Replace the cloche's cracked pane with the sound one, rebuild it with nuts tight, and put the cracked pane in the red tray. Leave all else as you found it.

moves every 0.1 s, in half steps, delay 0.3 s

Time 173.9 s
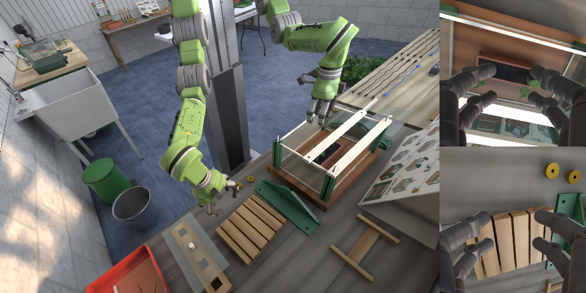C543 R477637342523596517574471561049t518467647i518532647m482532646r482468647e465567408 L566613398499600500576501565037t518527646i518473647m482473646r482527646e551560473

L519496479498594499500
L519500476498594499500
L517502478498592499500
L519502479498588499500
L516504482498582499500
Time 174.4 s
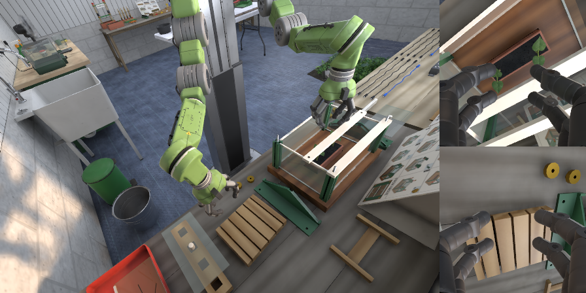C543 R477637342523596517574471561049t518467647i518532647m482532646r482468647e465567408 L571612392499600501599501488037t518527646i518473647m482473646r482527646e554560466

L514504486500570500500
L512504489500556500500
L508502493498538499500
L504500498498524499500
L502498501
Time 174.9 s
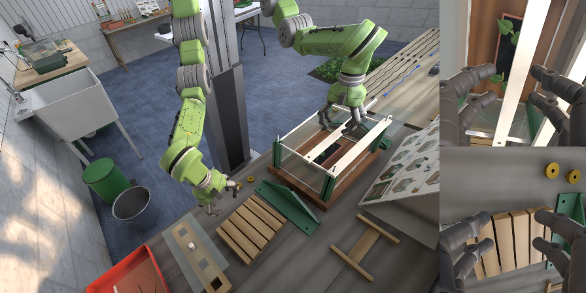C543 R477637342523596517574471561049t518467647i518532647m482532646r482468647e465567408 L575613386500600501569501428037t518527646i518473647m482473646r482527646e556560460

hold
hold
hold
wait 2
L500508503499502502500
L500516503i500501500
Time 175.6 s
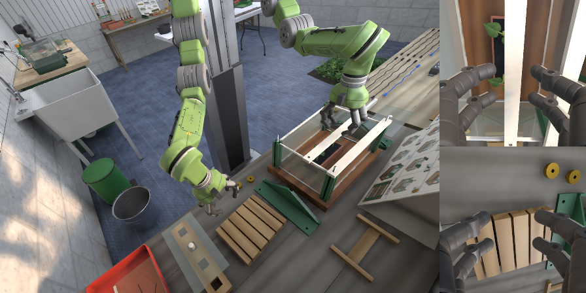C543 R477637342523596517574471561049t518467647i518532647m482532646r482468647e465567408 L576614386500600501562500421037t518527646i518473647m482473646r482527646e556560460

L500526503i500501500r500499500
L499530502i500501500
L499526502i500499500
L500516503t500498500i500503500m500502500r500498500
Lt500495500i500505500m500505500r500496500
L500502503
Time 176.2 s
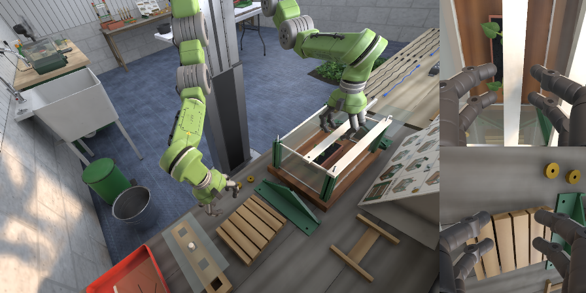C543 R477637342523596517574471561049t518467647i518532647m482532646r482468647e465567408 L576620386500600500561501421037t518527646i518474647m482473646r482527646e556561460

Lt500495500i500505500m500505500r500496501
Lt500495500i500505500m500505500r500496501
Lt500495500i500505500m500505500r500496500
Lt500495500i500505500m500505500r500494500
Lt500501500i500500499m500500501r500494500
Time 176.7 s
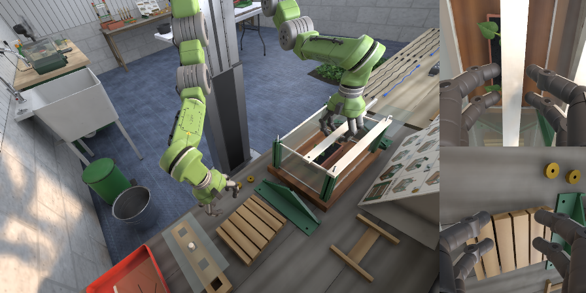C543 R477637342523596517574471561049t518467647i518532647m482532646r482468647e465567408 L576621385500600500561500421025t518521646i518480647m482479646r482522647e556562460

Lt500501500m500499500r500498500
Lt500490496i500514495m500513495r500489495
Lt500481493i500526490m500525489r500477489
L499498504t500476489i500534483m500533483r500468483
L499492504r500469484
